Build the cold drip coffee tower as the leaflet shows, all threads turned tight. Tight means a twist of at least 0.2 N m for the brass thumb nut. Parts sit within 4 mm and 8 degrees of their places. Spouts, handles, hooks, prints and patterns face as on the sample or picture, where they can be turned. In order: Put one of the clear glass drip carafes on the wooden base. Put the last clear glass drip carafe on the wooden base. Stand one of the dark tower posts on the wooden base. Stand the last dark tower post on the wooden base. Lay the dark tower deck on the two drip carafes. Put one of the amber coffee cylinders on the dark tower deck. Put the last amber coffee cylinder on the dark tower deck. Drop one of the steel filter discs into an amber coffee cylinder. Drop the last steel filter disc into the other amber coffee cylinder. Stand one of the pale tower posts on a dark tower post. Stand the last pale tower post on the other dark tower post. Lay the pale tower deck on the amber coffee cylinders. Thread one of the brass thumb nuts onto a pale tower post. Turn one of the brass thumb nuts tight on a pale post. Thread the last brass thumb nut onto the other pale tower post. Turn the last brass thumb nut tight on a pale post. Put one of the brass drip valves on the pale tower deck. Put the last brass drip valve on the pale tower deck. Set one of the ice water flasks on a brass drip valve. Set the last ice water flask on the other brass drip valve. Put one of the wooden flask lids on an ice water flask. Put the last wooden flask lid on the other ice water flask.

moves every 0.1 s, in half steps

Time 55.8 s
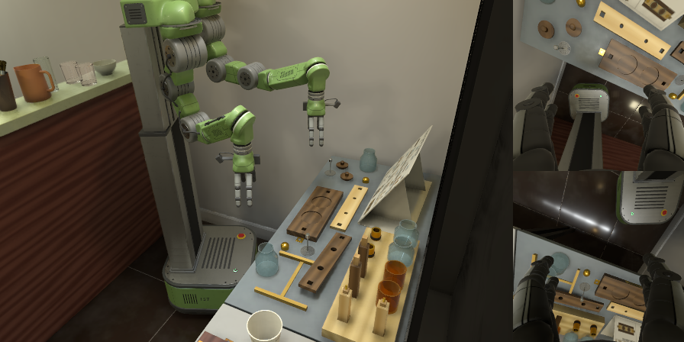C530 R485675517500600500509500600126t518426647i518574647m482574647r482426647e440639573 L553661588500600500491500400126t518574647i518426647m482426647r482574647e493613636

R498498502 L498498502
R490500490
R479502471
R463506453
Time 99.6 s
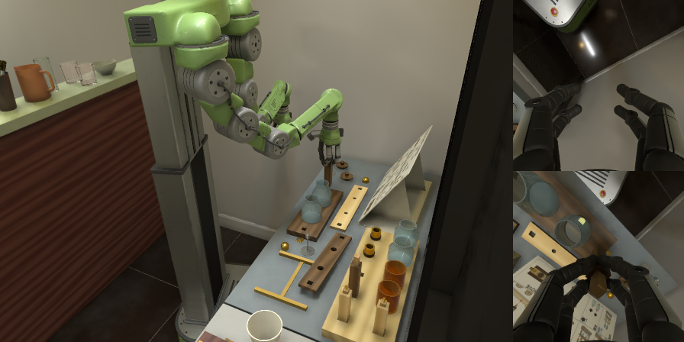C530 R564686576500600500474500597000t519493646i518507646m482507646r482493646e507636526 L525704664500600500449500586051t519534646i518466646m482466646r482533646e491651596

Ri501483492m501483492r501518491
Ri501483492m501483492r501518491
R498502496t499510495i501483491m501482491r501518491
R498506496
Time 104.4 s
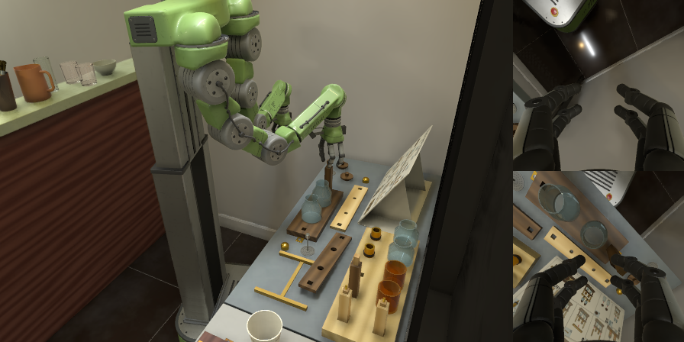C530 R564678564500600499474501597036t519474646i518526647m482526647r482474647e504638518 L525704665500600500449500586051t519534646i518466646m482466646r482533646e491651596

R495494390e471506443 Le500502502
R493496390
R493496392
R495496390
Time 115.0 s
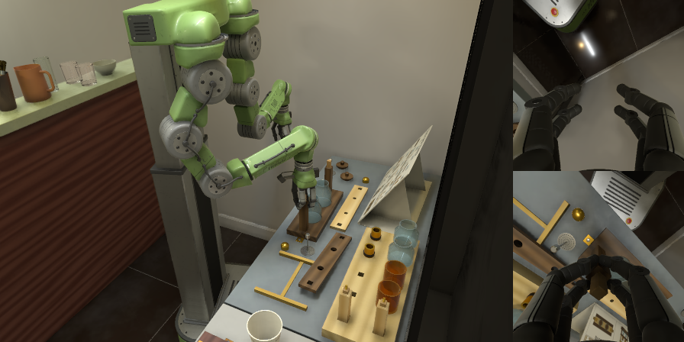C530 R533694518500600500473500596000t520495644i518506645m482507645r482493645e463644490 L525703664500600500449500586051t519534646i518466646m482466646r482533646e491652596

hold
hold
Rt499514492i500478487m500477487r500523487
Rt500501500i500499500m500499500r500501500
Rt500499500i500501500m500501500r500499500
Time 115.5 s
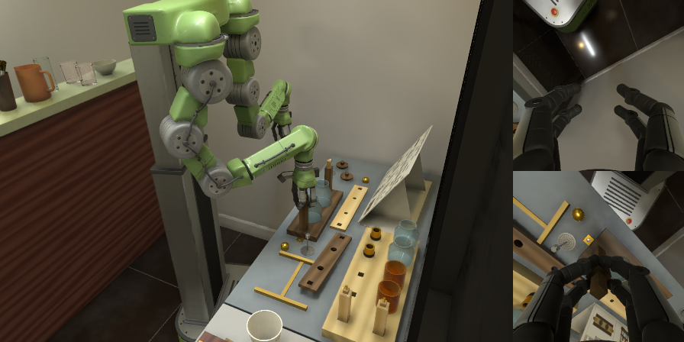C530 R533694519500600499473501596000t520494645i518507645m482508646r482492646e463644490 L525703664500600500449500586051t519534646i518466646m482466646r482533646e491652596

Rt500499500i500501500m500501500r500499500
Rt500499499i500501499m500501499r500499499
Rt500498499i500502499m500502499r500498499
Rt499490500i500510500m500509500r500491500
Rt499487501i500512501m500511501r500489501
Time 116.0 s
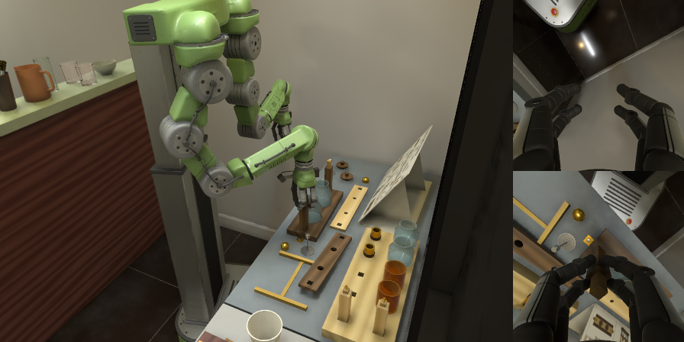C530 R533694519499600499473501596011t519486645i518514645m482514645r482486645e463644490 L525703664500600500449500586051t519534646i518466646m482466646r482533646e491652596

Rt499491501r500491501
Rt499497501i500504501m500504501r500497501
Ri500500501m500500501
Rt500500501m500499500
Ri500499500
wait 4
R500500496
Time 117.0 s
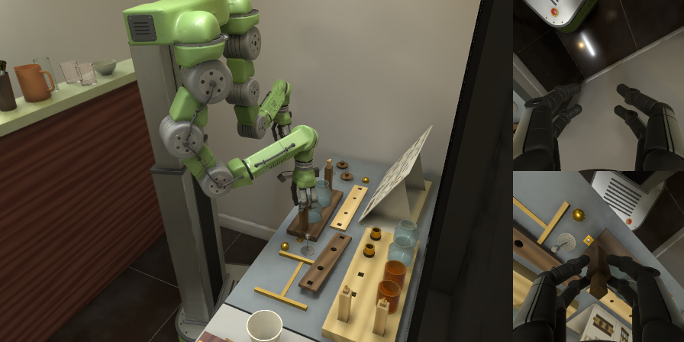C530 R533694518499600499473501596023t519480647i518519647m482519646r482480647e463644490 L525703664500600500449500586051t519534646i518466646m482466646r482533646e491652596

hold
hold
hold
R500478496500498500500t500495500i500506500m500506500r500494500
R502454492500496500500t500489500i500511500m500511500r500489500
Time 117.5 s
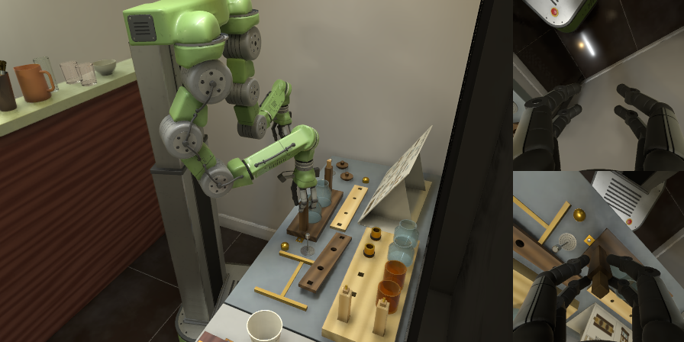C530 R533694518499600499473501596023t519480647i518519647m482519646r482480647e464644490 L525703664500600500449500586051t519534646i518466646m482466646r482533646e491652596

R504440486500492502500t500484500i500516500m500516500r500484500
R509436478498488502500t500483500i500518500m500518500r500482500
R517450466498480502500t500483500i500518500m500518500r500482500
R521472455498472502500t500489500
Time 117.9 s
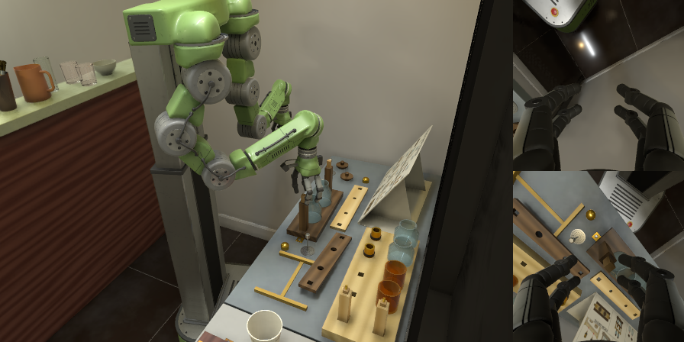C530 R536680513499600498463501593065t519459647i518540647m482540647r482460647e466638491 L525703664500600500449500586051t519534646i518466646m482466646r482533646e491652596

R525496445498468504500
R528518441498466504500
R530544441498466502500
R527564443498466502500
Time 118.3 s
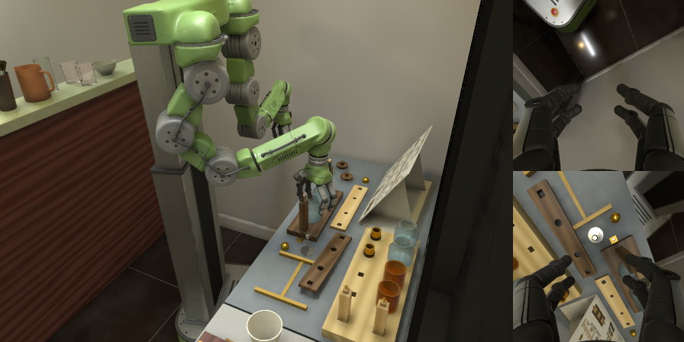C530 R541682503496600497444500583077t519454647i518546647m482546647r482453647e470637492 L525703664500600500449500586051t519534646i518466646m482466646r482533646e491652596

R527576445498466502500
R525584447498468500500
R523586451498470500500
R521582457498474500500
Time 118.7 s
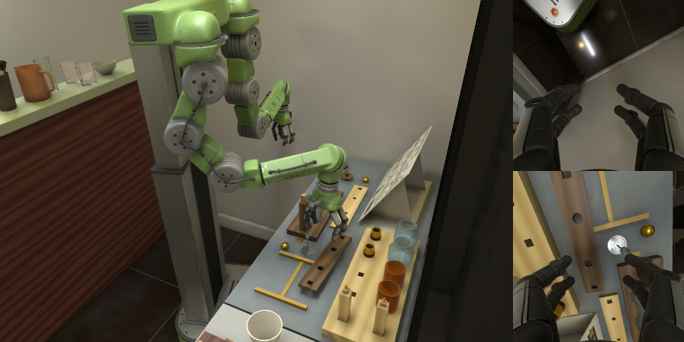C530 R547699491495600495425499566077t519454647i518547647m482546647r482453647e474642491 L525703664500600500449500586051t519534646i518466646m482466646r482533646e491652596

R515568466498480498500
R509552476498486498500
R504534486498492498500 L498498500
R502520492498496498500
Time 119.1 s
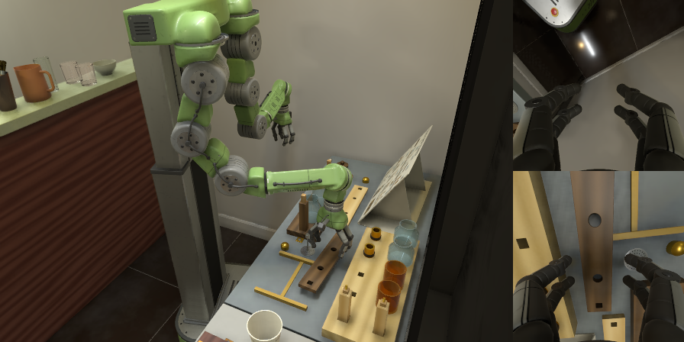C530 R550713484495600493417500555077t519454647i518547647m482547647r482453647e477644491 L525703664500600500449500586051t519534646i518466646m482466646r482533646e491652596

R500510496
R500502498
R498500500
hold
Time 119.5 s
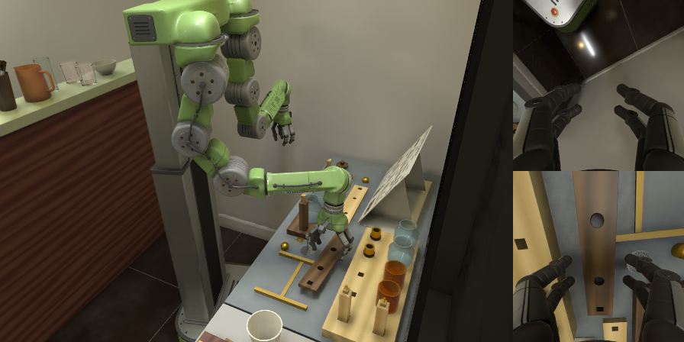C530 R551714484496600493416500555077t519454647i518547647m482547647r482453647e477645491 L525703664500600500449500586051t519534646i518466646m482466646r482533646e491652597

hold
hold
hold
R498498500
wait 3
R498514500
R498528500
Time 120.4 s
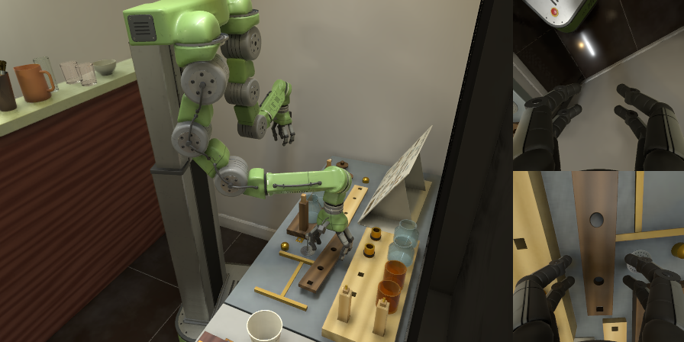C530 R551715484496600493416500555077t519454647i518547647m482547647r482453647e477645491 L525703664500600500449500586051t519534646i518466646m482466646r482533646e491652597

R498528500
R498522500
R498512498
R498504498
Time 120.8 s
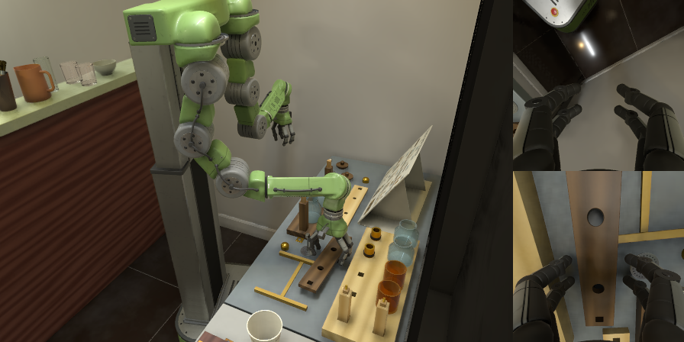C530 R551720484496600493416500555077t519454647i518547647m482547647r482453647e477646491 L525703664500600500449500586051t519534646i518466646m482466646r482533646e491652597

hold
hold
Rt500503500i500497500m500497500r500502500
Rt500505500i500495500m500495500r500504500
Rm500495500
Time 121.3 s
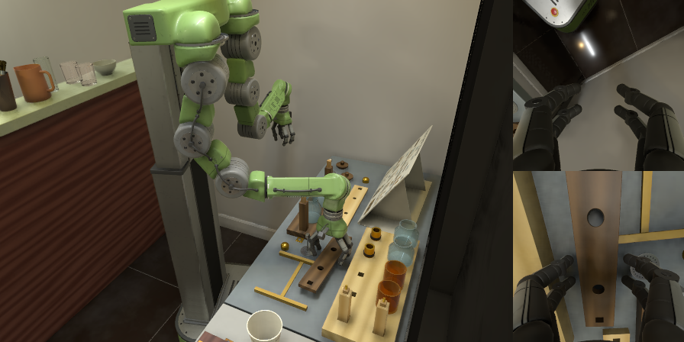C530 R550720484496600493416500555072t519456647i518544647m482544647r482455647e477646491 L525703664500600500449500586051t519534646i518466646m482466646r482533646e491652597

Rt500504500i500495500m500495500r500505500
Rt500504500i500495500m500495500r500505500
Rt500505500i500495500m500495500r500505500
Rt500505500i500495500m500495500r500505500
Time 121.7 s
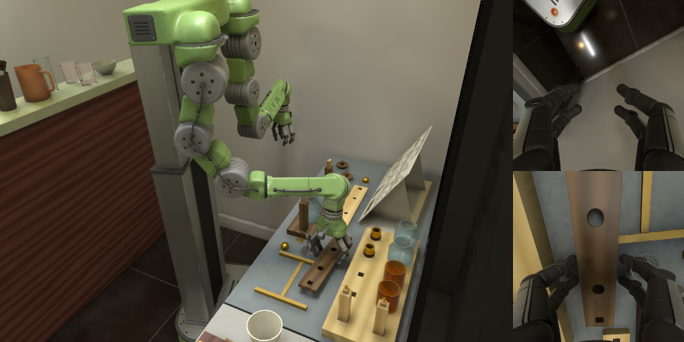C530 R550720484496600493416500555060t519462647i518538647m482538647r482461647e477646491 L525703664500600500449500586051t519534646i518466646m482466646r482533646e491652597

Rt500505500i500495500m500495500r500505500
Rt500500499i500495500m500495500r500505500
Rt500499500i500495500m500499500r500505500
Rt500505499i500494499m500494499r500506499
Rt500515498i500481496m500481496r500519496
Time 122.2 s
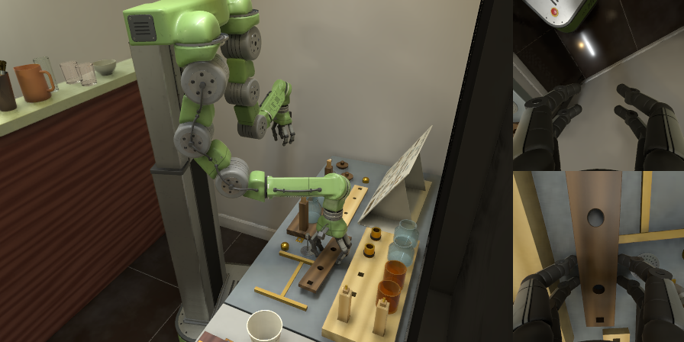C530 R550720484496600493416500555056t519463647i518535647m482535647r482464647e477646491 L525703664500600500449500586051t519534646i518466646m482466646r482533646e491652597

Rt500524494i500469490m500469491r500532490
Rt500525493i500465488m500466489r500535488
Rr500534489
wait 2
R498474500
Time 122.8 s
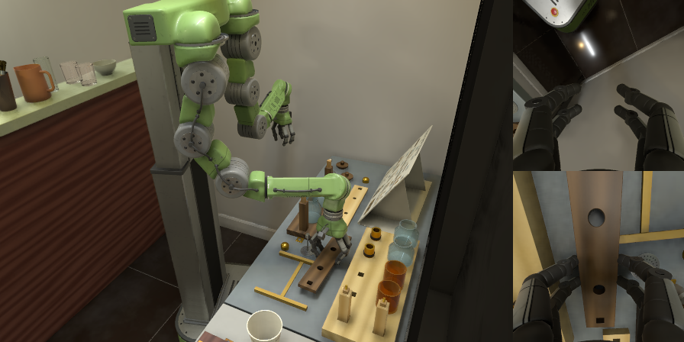C530 R550720484496600493416500555052t519466646i518534646m482534646r482466646e477646491 L525703664500600500449500586051t519534646i518466646m482466646r482533646e491652597

R500450504
R501438524500498498500
R499434548502498500500
R498430566502498500500
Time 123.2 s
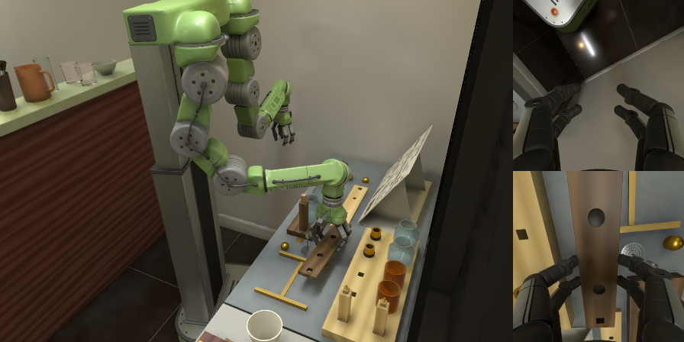C530 R551708489496600493416501554052t519466646i518534646m482534646r482466646e476644491 L525703664500600500449500586051t519534646i518466646m482466646r482533646e491652597

R500426576502498500500
R500424580504498498500
R500424582504498498500
R498428584504498500500
